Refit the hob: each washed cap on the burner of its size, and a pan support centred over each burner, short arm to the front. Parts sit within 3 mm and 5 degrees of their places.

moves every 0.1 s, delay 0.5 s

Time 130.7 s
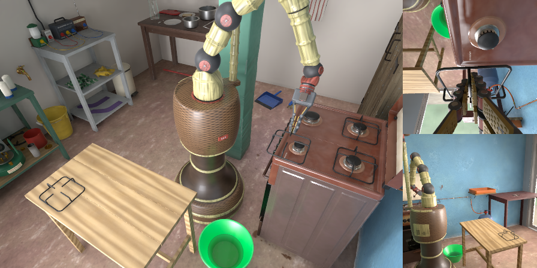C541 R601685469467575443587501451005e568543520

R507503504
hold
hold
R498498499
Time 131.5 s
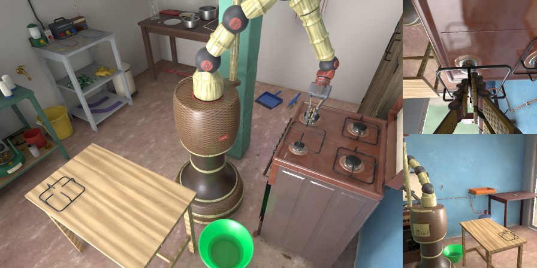C541 R622686483466576444586500449005e579551529

hold
hold
hold
R500509499499500500500
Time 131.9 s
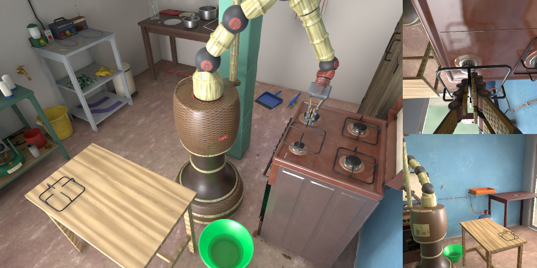C541 R622686483466576444586500449005e579551528

R501521498
R501531498498499500500
R501533499498499499500
R498530500
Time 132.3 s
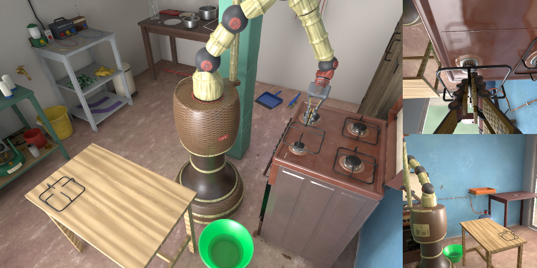C541 R621686483467576444586500449005e579551528

R498522501
R497513502
R496507503
R497502502
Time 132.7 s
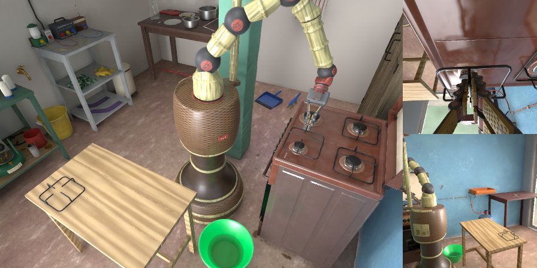C541 R622697482467575443586499449005e584556528

hold
hold
R499498500
hold
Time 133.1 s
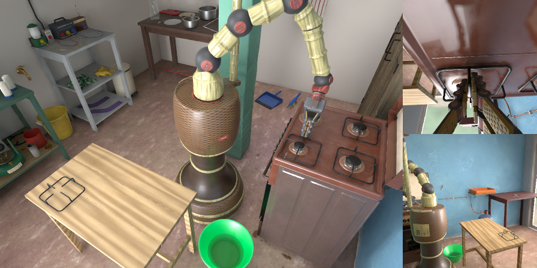C541 R622706482467575442586498449005e589563528

hold
hold
hold
hold
hold
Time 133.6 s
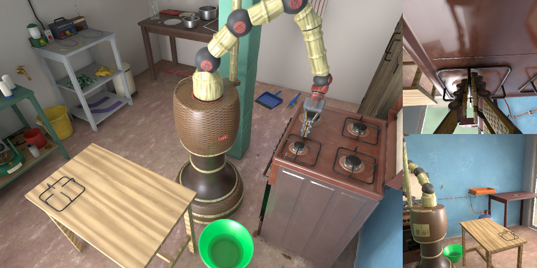C541 R621706482468575442586498449005e589564528

hold
R499498501499500500518
R499498500500500500500
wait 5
R499493503
R499485505499499500500
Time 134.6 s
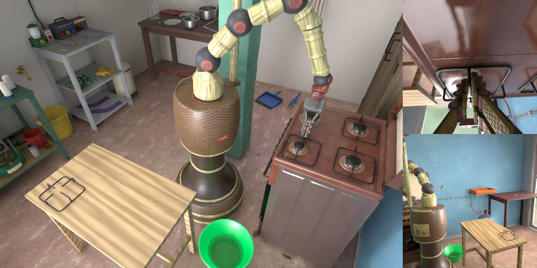C541 R622706482468575443586498449007e589563528

R501473508
R502462510500499500500
R493464501500500500500
R475475486500503500500
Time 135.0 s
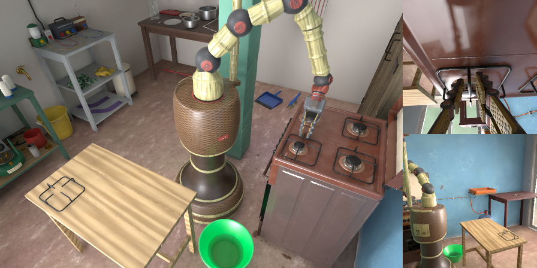C541 R622706482468575442586498449024e589563528

R461489473500506501500
R457496469500507501500
R459501471500508501500
R464500474500508500500
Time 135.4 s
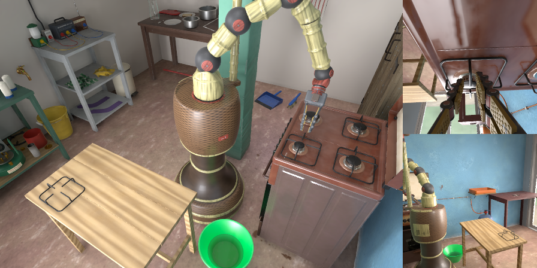C541 R623696485469575441587498451024e584557530

R471500480499506500500
R478499486499504500500
R487499493
R495498497500501500500
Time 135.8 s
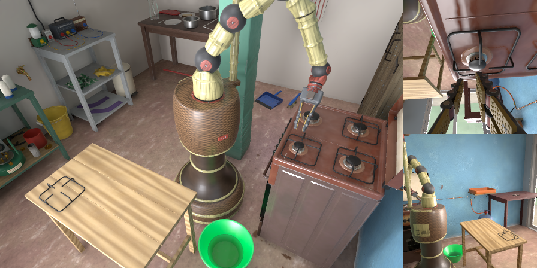C541 R609690476465575444584498445024e577550524

hold
hold
R497499499500501500500
R487499492500503500500
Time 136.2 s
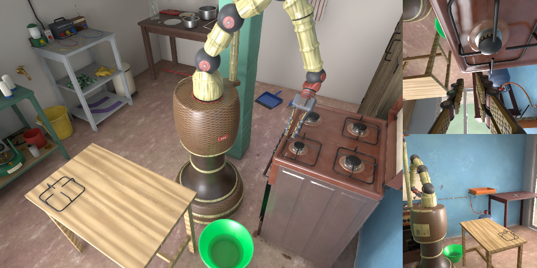C541 R597691467460575447578498438024e573548518

R476500484500505500500
R465500475500508500500
R458501470500510500500
R453501467499511500500
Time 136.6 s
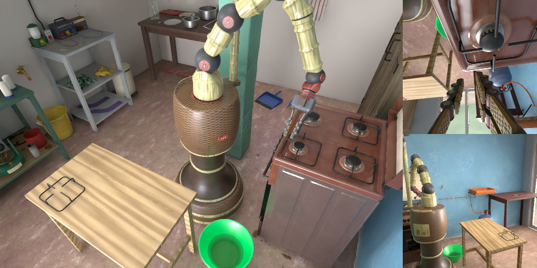C541 R596691466459575448578498437024e572548517

R452501467499511500500
R452501468499512500500
R450501470500512501500
R449501471500512501500
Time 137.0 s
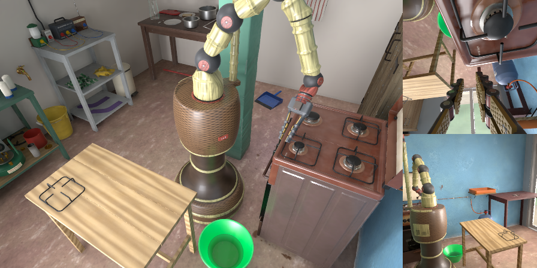C541 R588691460455575451573499432024e570547511

R448501473499512501500
R447502475499512500500
R446504478499512500500
R445506481500511501500
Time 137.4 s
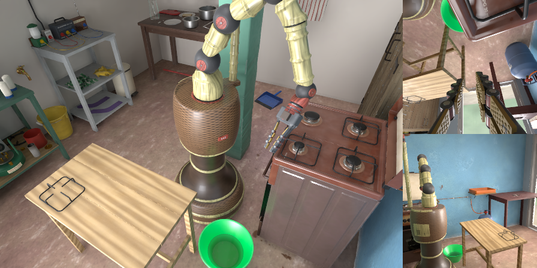C541 R568693446448575459560498420024e563547499

R444507484500511501500
R444506486499512501500
R443506489499512500500
R442507492499512500500
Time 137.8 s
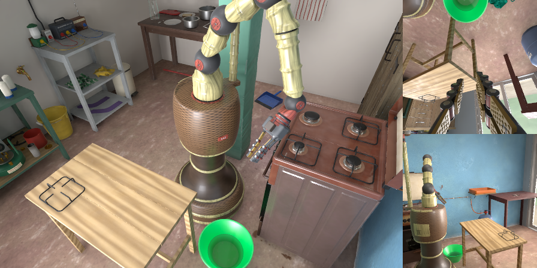C541 R546694434441575469545499411024e554547487

R442507494500512501500
R442506496500511501500
R442506497499511501500
R442506498499511501500
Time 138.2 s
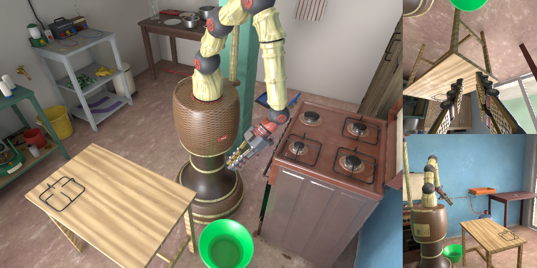C541 R523697427436574480529499404024e543549476

R442507499500511501500
R442507500500511500500
R442507499500511500500
R442506499499510501500
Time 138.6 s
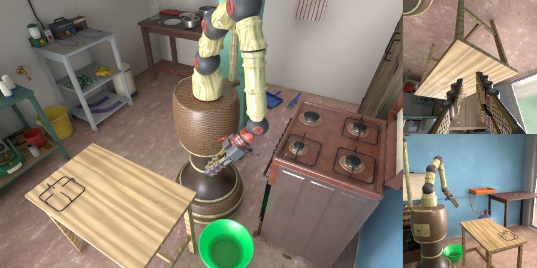C541 R499701424434574491512500401024e530552467

R443507500500510501500
R443506500500509501500
R443506499500509501500
R443506499499508501500
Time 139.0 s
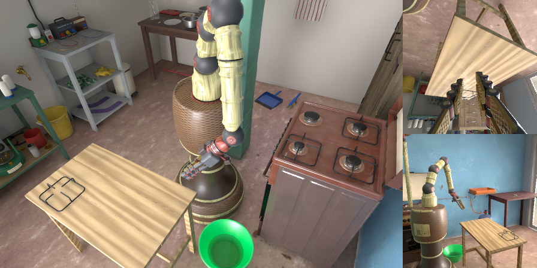C541 R474704424433574503496500400024e514555460

R443506499499508501500
R443506500499507501500
R443506500500506501500
R443506499500506501500
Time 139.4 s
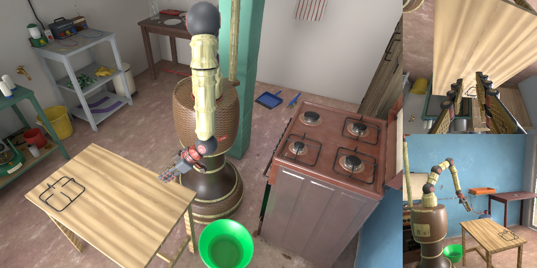C541 R450708423434574513481500402024e497559455

R443506498500506501500
R443506499500505501500
R443506499500504501500
R443506499499504501500
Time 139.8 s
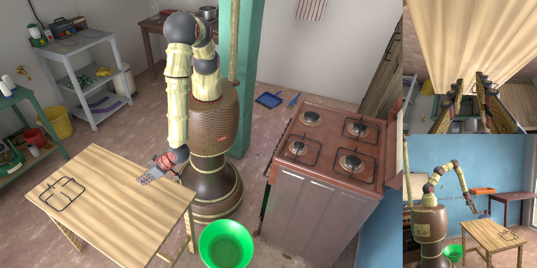C541 R425711423436574521469500405024e480564452

R444507499499504501500
R443506498500504501500
R443506498500503501500
R443506498500502501500
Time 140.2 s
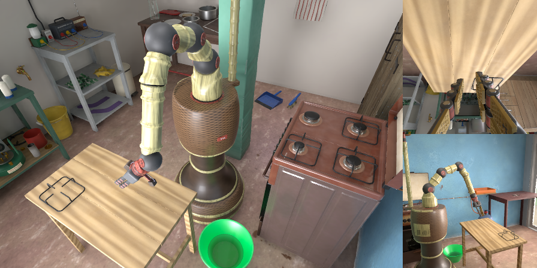C541 R401715423438574527460500408024e464572452

R443506499499502501500
R442505498499502501500
R443506498500502501500
R449509498500501501500
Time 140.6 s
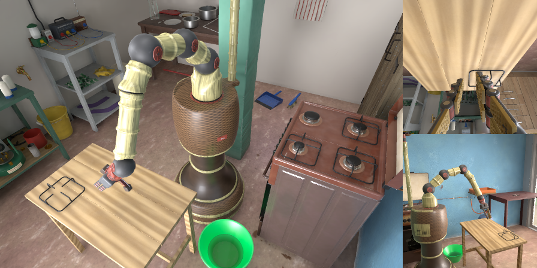C541 R377718423440574531454500411024e450581453

R457512499
R472514499499500501500
R487514499
R497508499
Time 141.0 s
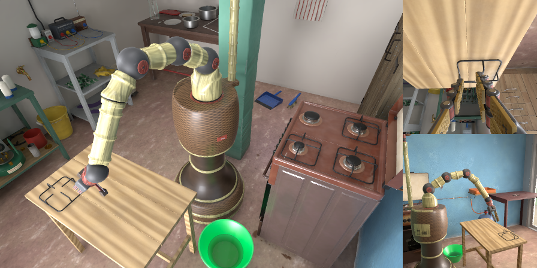C541 R353722422441573534450500413024e437592455

hold
hold
hold
hold
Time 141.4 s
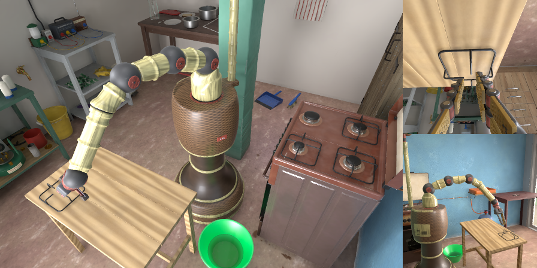C541 R334727422442573536448501414024e428606456

hold
hold
R502498502
hold
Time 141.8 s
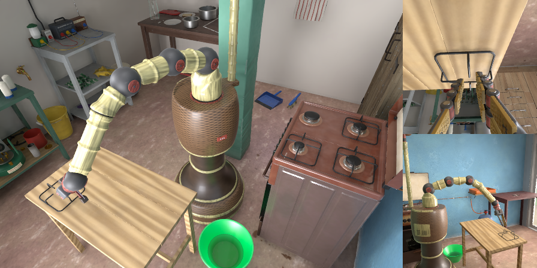C541 R333730422441573535449500414024e427609456

hold
R500497501
hold
R498504503
R495515505
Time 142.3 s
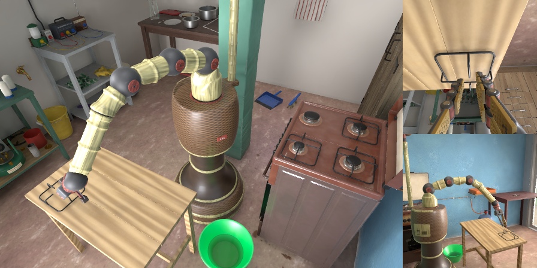C541 R334730422441573535449500414024e427608456

R492524507
R492526506
R493521505
R496514505
R498506504
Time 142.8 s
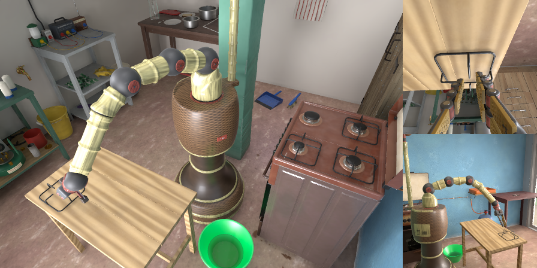C541 R333733423441573535449500414024e427611456

R500501502
hold
hold
R501498501500500500476
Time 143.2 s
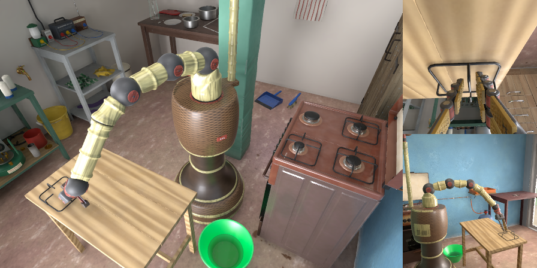C541 R330742424442573535449500414024e425619456

hold
hold
hold
hold
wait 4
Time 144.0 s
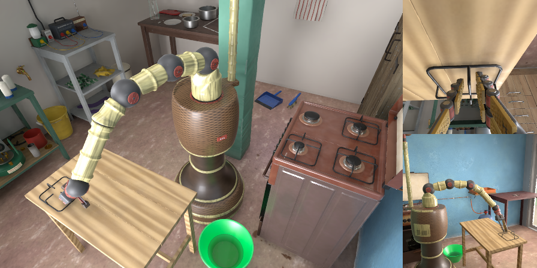C541 R329743425441573535449500414024e424621457

hold
hold
hold
hold
hold
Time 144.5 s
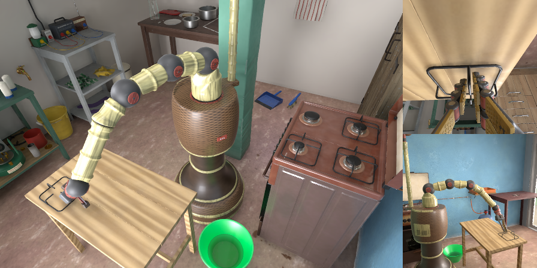C541 R329743425441573535449500414007e424621457

hold
hold
R500487502
R501475502500499500500
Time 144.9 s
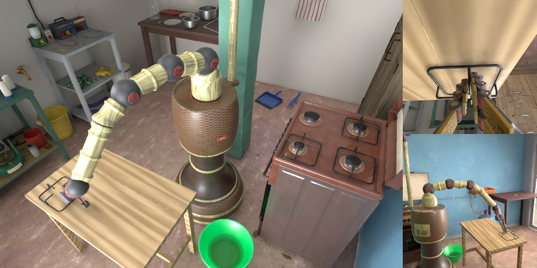C541 R329743425441573535448500414005e424621457

R502460500500498501500
R508454501500496501500
R524459500500493501500
R541470502501489500500
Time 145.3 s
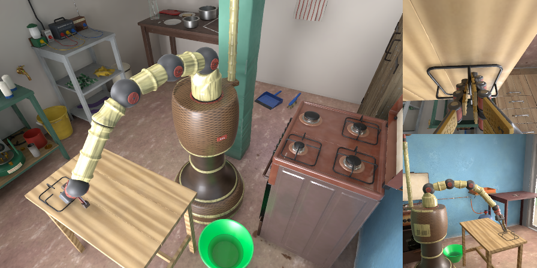C541 R330743425442573535449500414005e424620457

R553482502502487500500
R555486501501486500500
R556489501501485500500
R556488501501483500500
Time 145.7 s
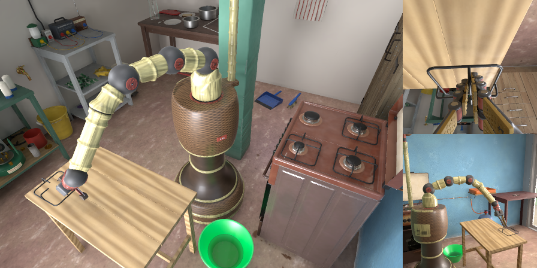C541 R331728424439573531453499412005e426607458

R556488501501483499500
R556489501500483499500
R555489501500483500500
R556489501501482500500
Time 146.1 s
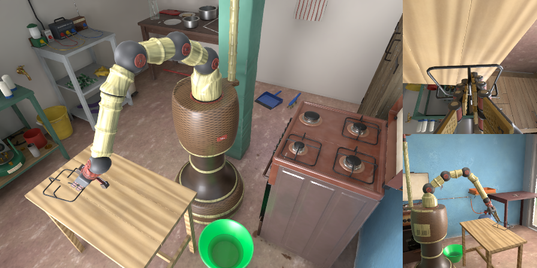C541 R353721424434573519472499404005e437587459

R556488500501482500500
R556489500500481500500
R555489500500481500500
R554489501500481500500
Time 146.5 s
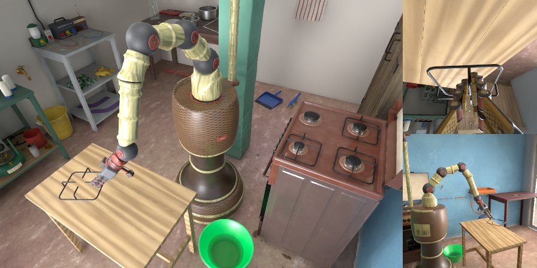C541 R377717424432573501497499400005e449573462

R553488500500481500500
R553489500500480500500
R551489500500480500500
R550490500500481500500
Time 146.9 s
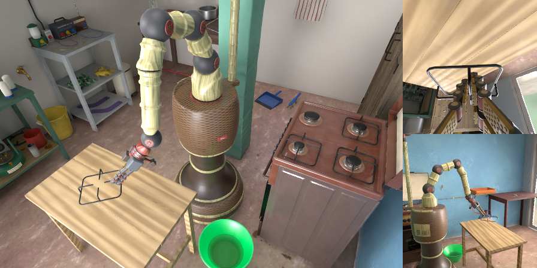C541 R400712424434573483525500403005e462564466

R545490499499483500500
R539491499499484500500
R529493499499488500500
R519495500500492501500
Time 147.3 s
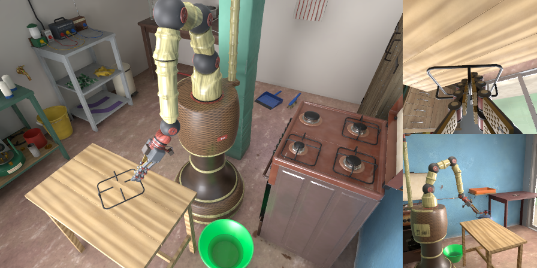C541 R423708424441573466551500414005e473557472

R509496500500496501500
R503497499
hold
hold
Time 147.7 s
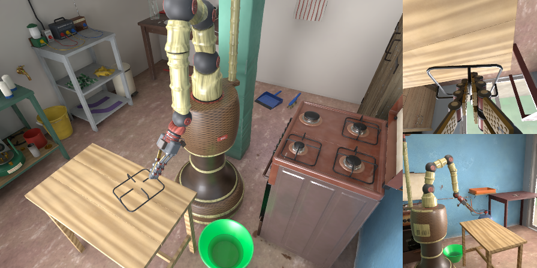C541 R441705423451573452570500429005e481552477

R512495501499495500500
R525493501499490500500
R536491502499485501500
R542491502499482501500
